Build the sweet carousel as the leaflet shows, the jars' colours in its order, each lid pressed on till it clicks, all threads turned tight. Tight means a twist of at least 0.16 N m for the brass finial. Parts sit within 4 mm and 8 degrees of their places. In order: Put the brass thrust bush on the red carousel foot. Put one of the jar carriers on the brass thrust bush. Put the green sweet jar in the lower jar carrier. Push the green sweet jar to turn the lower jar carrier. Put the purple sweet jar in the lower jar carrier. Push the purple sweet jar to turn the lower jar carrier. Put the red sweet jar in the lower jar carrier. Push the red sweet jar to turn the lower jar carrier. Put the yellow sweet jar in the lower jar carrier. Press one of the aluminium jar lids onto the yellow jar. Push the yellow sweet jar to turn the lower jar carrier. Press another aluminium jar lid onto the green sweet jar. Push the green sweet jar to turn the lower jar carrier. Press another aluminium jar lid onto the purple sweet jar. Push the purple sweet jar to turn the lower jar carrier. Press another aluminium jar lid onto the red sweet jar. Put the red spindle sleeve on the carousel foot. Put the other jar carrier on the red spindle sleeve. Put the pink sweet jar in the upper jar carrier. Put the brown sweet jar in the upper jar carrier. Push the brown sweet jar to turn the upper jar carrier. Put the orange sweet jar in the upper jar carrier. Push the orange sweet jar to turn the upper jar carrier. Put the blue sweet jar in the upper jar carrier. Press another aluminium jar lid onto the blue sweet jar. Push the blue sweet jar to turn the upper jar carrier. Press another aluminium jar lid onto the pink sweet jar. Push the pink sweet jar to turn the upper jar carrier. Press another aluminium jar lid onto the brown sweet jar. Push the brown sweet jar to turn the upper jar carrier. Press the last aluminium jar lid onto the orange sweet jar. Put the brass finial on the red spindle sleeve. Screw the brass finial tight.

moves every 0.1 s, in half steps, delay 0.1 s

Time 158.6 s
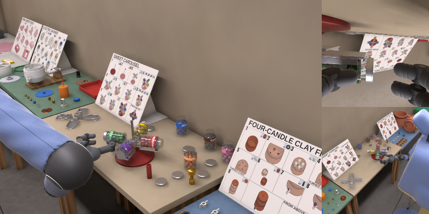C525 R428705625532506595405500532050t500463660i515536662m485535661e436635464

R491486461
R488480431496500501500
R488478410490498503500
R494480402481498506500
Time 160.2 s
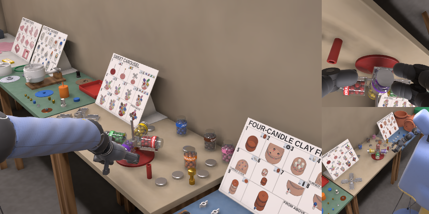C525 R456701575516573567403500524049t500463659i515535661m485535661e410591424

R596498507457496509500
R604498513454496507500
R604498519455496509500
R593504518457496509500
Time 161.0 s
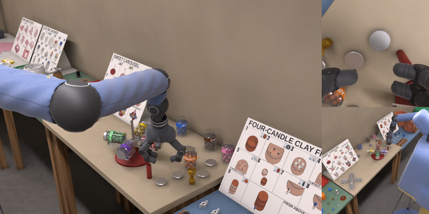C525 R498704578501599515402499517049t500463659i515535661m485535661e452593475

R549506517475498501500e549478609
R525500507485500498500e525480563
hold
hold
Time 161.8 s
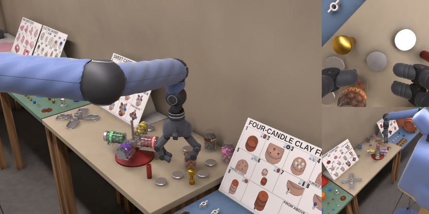C525 R508706580500600500401500517049t500463659i515535661m485535661e458589489

R496540501e508496519
R496562499e508512521
R498570499
R497558497
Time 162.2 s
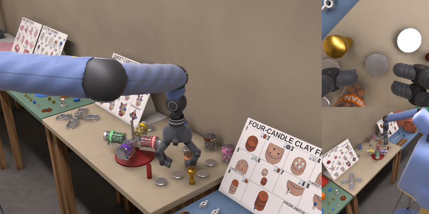C525 R507714581500600500401500517049t500463659i515535661m485535661e458589492

R498532499499498498500
R496510501
hold
hold
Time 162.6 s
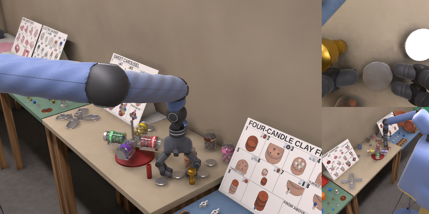C525 R507723580500600499401500516049t500463659i515535661m485535661e459593494

Rt500504499i500496499m500496499
Rt500505499m500495499
Ri500496499m500496499
Rt500504500i500495500m500494499
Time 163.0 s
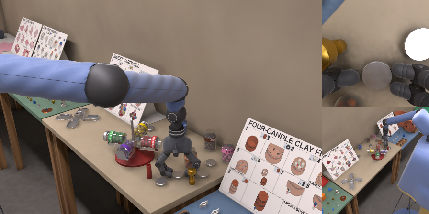C525 R507723580500600500401500516044t500466659i515532660m485532661e459593494

Rt500506500i500495500m500495500
Ri500495500m500495500
Rt500499500i500499500m500499500
Rt500501499i500498499m500498499
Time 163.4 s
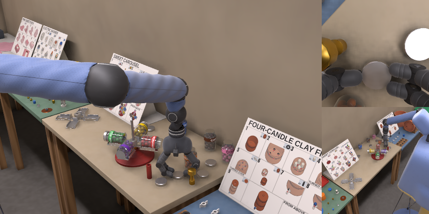C525 R507723580500600500401500516036t500470659i515528661m485528661e459593494

Rt500502498i500497498
Rt500504499m500497499
Ri500497499
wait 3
R498490499
R496478499
R496452501
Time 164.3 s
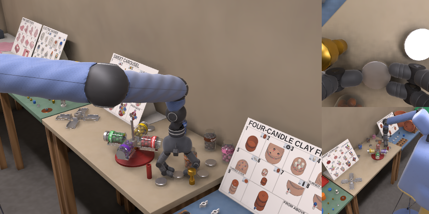C525 R507722580500600500401500516035t500470659i515528660m485527660e459593493

R494424502
R489400499506502500500t500505498i500496498m500496498
R484390496512502498500
R482386495522502498500i500495498m500495498
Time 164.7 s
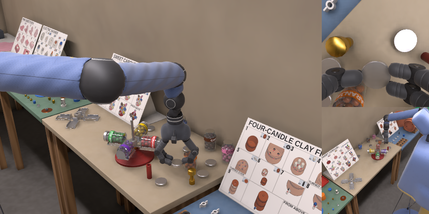C525 R506706580501600503401501517035t500470659i515528660m485527660e457587488

R478390496532502495500t500506497
R473398493538504495500e439482387
R471400494540504494500
R467402495540502494500
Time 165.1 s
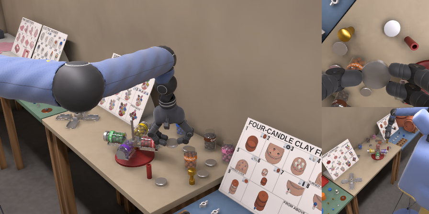C525 R502684579505597525402501519035t500470659i515528660m485527660e447582467

R463404494539502492500
R459404496541502492500
R455408495541504492500
R444416494542504494500
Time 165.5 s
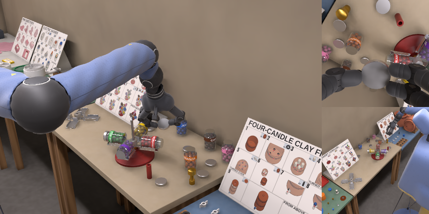C525 R495663579512586550402501521035t500470659i515528660m485527660e431583444

R434426495543502491500
R423450494543502491500
R414480492543502491500e383524414
R412520493543502491500e388526425
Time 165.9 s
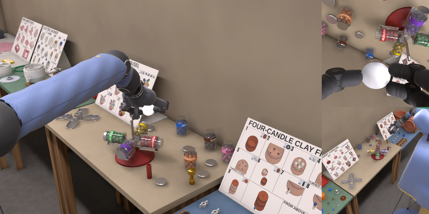C525 R480650578518567572403501524035t500470659i515528660m485527660e411587425

R419550495543502489500e401520440
R430572496541502490500e427510459
R440584495541502490500e461506480
R451588496539502491500e496506499
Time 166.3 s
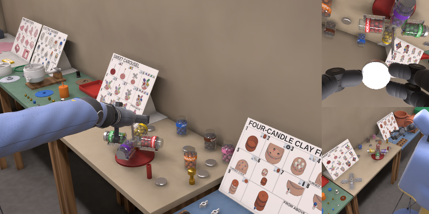C525 R465661577523543587403500526035t500470659i515528660m485527660e392590413

R457588494538504489500
R461586495535504490500
R463586496531504491500
R466586498526504490500
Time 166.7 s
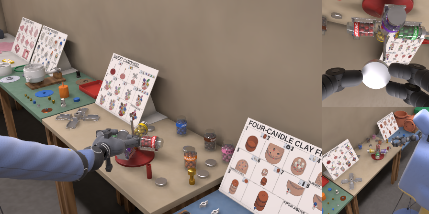C525 R457678577527519594404500528035t500470659i515528660m485527660e397592416

R465596500519502492500
R463600503511502495500
R470582505
R478556504
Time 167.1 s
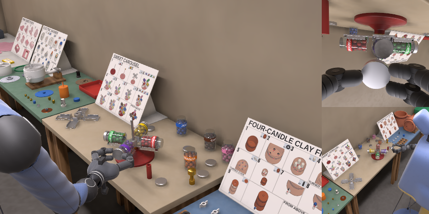C525 R451697577529507595404500529035t500470659i515528660m485527660e418599431

R487528504502500499500
hold
hold
hold
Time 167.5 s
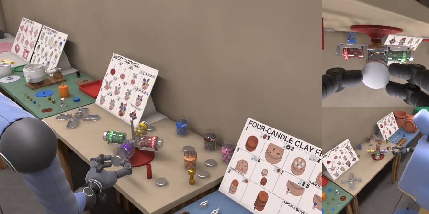C525 R449703577529506595404500529035t500470659i515528660m485527660e424604438

R500496508494502502500t500508496i500493498m500493497e491498492
R501496518488502503500t500513494i500490497m500490496e485492484
R502496529483504507500t500514493i500489496m500489495e479490477
R505494536478504509500i500488496m500488495e479486479
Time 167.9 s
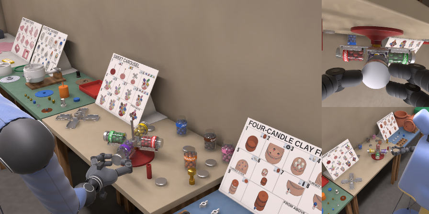C525 R450703580530511595405500530035t500470659i515528660m485527660e423603436

R503494532479502506500e484484482
R501492525485502505500e491490490
R501496518490502503500e496496495
R503496516e501504502
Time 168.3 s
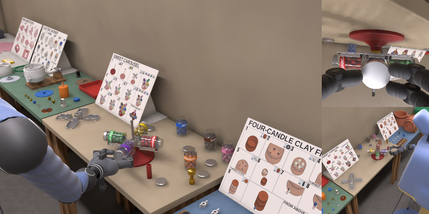C525 R451703586532524592406500533035t500470659i515527660m485527660e420601434

R503500512e503506503
R500506506502498499500e505514509
R499506504506498498500
R497508503509500495500
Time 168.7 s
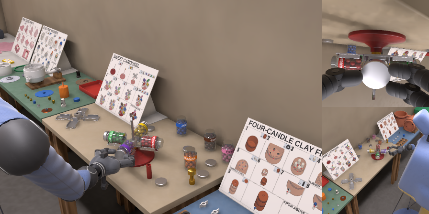C525 R452704588531524592405500532035t500470659i515527661m485527660e421603434

R500506506515500494500
R500504508521500492500
R502502512521500494500
R502498512517502495500
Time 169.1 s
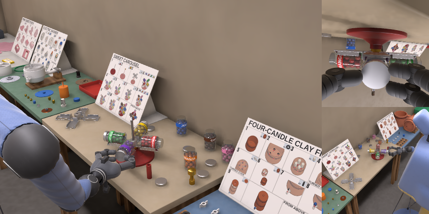C525 R452705590532512594405500532035t500470659i515527661m485527660e425608439

hold
R498496507503500497500
R497498505
hold
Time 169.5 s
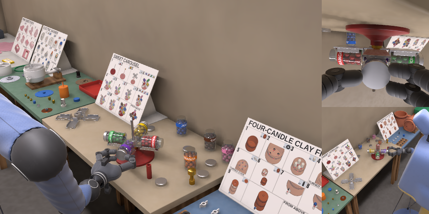C525 R452705590532506595405500532035t500470659i515527661m485527660e427613443

hold
hold
R501502510494500502500
R502508514488500503500t500519491i500484493m500485494
R503506516490500503500t500520490i500483492m500484493
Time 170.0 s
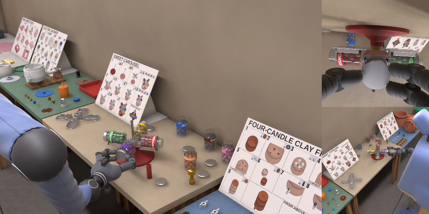C525 R452705591532507594405500532035t500470658i515528661m485527660e427612443

R502506520494500502500m500483494
R502504520496500501500t500520491
hold
hold
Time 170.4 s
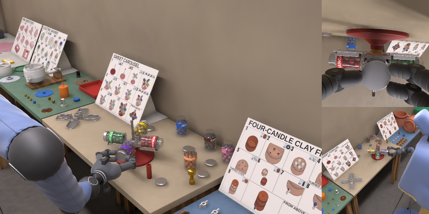C525 R452706591533511594406500533035t500470658i515527661m485528659e426611442

R500496508504498499500
R499490502510498497500t500515494i500487494m500487496
R497490503508500498500t500505498i500495498m500495498
R497494503504500499500t500499500i500501500m500500499
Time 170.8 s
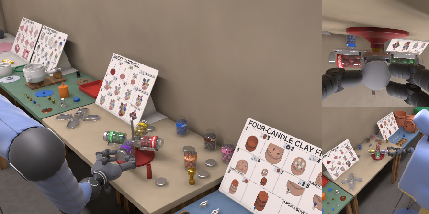C525 R453705591532508594405500532035t500471658i515528661m485527660e427612442

Rt500497500i500502500m500502499
R497496503t500496500i500504500m500504499
Rt500495501i500505500m500505500
Rt500495502i500507501m500506502
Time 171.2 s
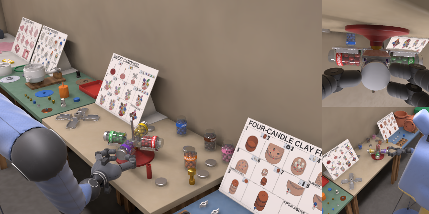C525 R452705591532506594405500532039t500468658i515529661m485529659e427613443

Ri500505501
R498496501m500503502
R498496507i500501500
R494496514
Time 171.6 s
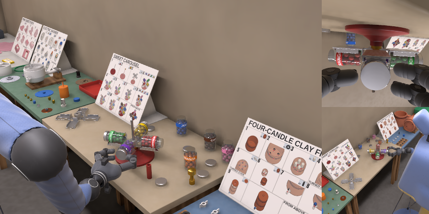C525 R452705591532506594405500532049t500463660i515535662m485534661e427613443

R481498520
R466500527
R448498534
R433498541
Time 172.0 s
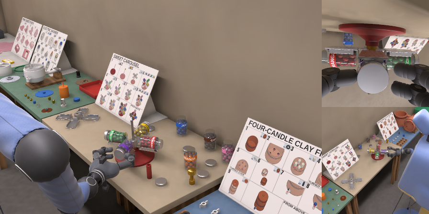C525 R449705595532506594405500532050t500463660i515536662m485535661e428615445

R429498550
R435498561
R444498571
R454498576
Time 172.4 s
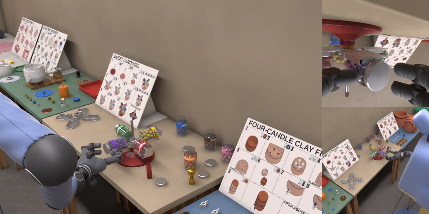C525 R436705605533506594405500533050t500463660i515536662m485535661e431622451

R470498576
R481496570
R490498551
R495498531
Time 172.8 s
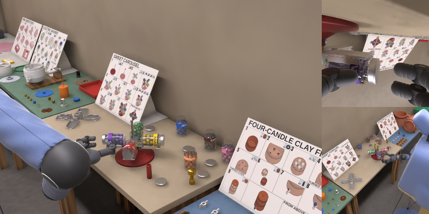C525 R429705621532506594405500532050t500463660i515536662m485535661e436632462

hold
R497498503
hold
hold
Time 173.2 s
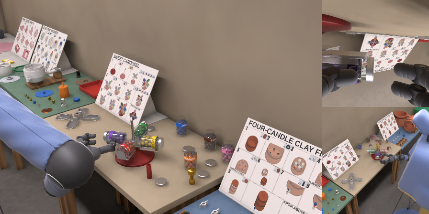C525 R428705625532506594405500532050t500463660i515536662m485535661e437634465

R492490481t500501500i500499499
R488482460498500501500
R484474434492498502500e478438432
R484468417487494504500e465410410
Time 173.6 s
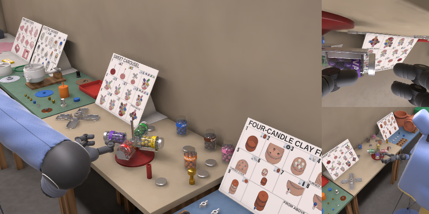C525 R427703619532508594405500532049t500464660i515535661m485535661e435632461

R492466417479490506500
R499470425473488508500
R511474432467486510500
R519476432464484511500
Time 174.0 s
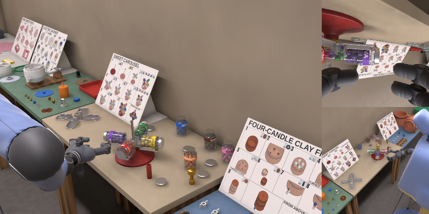C525 R426698602526524593404500527049t500464660i515535661m485535661e426612442

R531478430461484509500
R539482434461484508500
R549486441461484508500
R559490447461484508500
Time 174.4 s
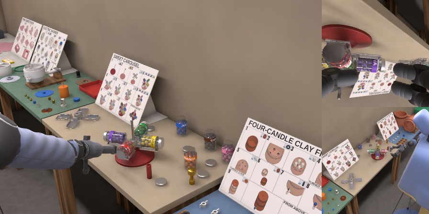C525 R433695588515549586401501516049t500464660i515535661m485535661e410594425

R565494453460484506500
R570496460459486504500
R572498468459486502500
R576500473459486502500
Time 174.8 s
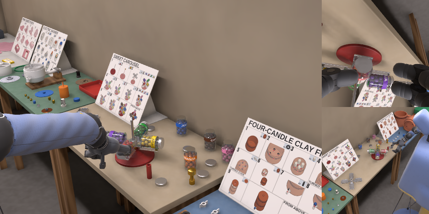C525 R447695578505571571400501506049t500464660i515535661m485535661e408590422

R575502480459486502500
R576506482458486500500
R576506488458486498500e587504581
R577508492458486498500e590500592
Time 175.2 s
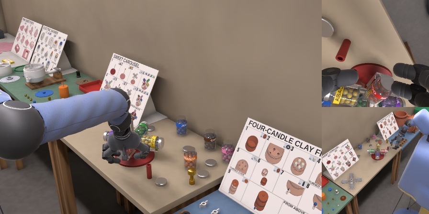C525 R462698572498587549400500496049t500464660i515535661m485535661e420592433

R577510494457486496500e590494600
R576514496459486496500
R575514501458486494500
R571518502458486492500
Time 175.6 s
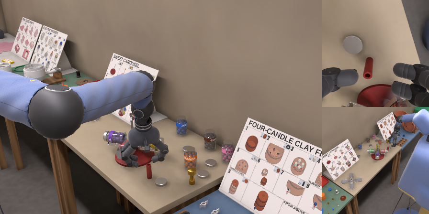C525 R479701570496597523401500485049t500464660i515535661m485535661e437591452

R559518503464488492500
R543516504473492493500e548492586
R521508502484496494500e531488555
hold
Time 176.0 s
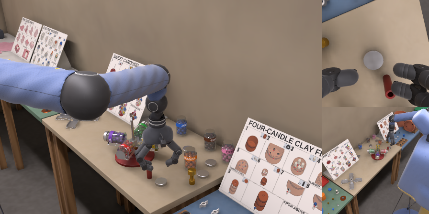C525 R490706570499600502402499478049t500464660i515535661m485535661e450590471

R500496500497500497500
hold
hold
hold
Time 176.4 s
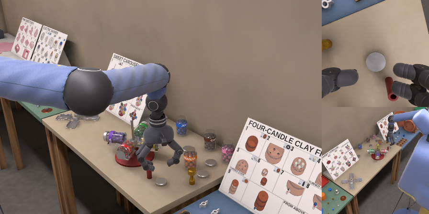C525 R491706570500600500403500478049t500464660i515535661m485535661e451589474

R497518503
R498540501
R498564501
R500572500500500500500
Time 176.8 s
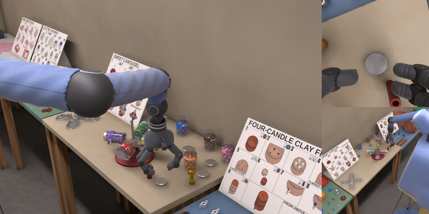C525 R491712570500600500403500478049t500464660i515535661m485535661e452591475

R498558501
R498532501
R496510501
hold
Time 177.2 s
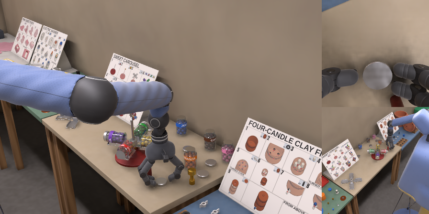C525 R491723570500600500403500478049t500464660i515535661m485535661e453596478

hold
Rt500504499i500496499m500496499
Ri500495499m500495499
Rt500504499
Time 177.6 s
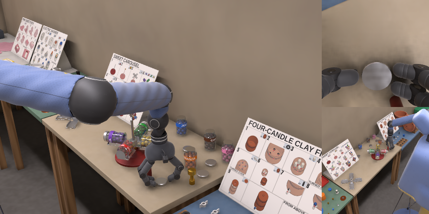C525 R491723570500600500403500478045t500466659i515533660m485533661e453596478

Rt500504500i500495500m500494500
Rt500506500i500495500m500495500
Ri500495500m500495500
Rt500501499i500499499m500499499
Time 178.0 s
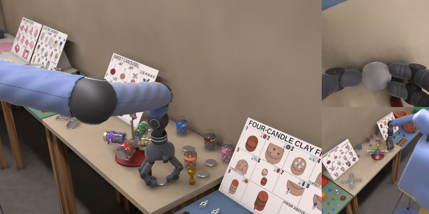C525 R491723570500600500403500478036t500470659i515528661m485528661e452596478

Rt500502498i500498498m500498498
hold
Rt500503499i500497499m500497499
Rt500503499
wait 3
R496490501
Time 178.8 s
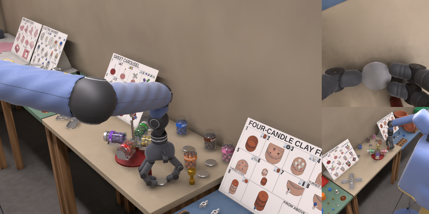C525 R491723570500600500403500478036t500470659i515528660m485528660e452596478

R496482499502500501500
R489474497509502502500
R481470493518506503500
R471470488528510504500t500504499i500497499m500497499
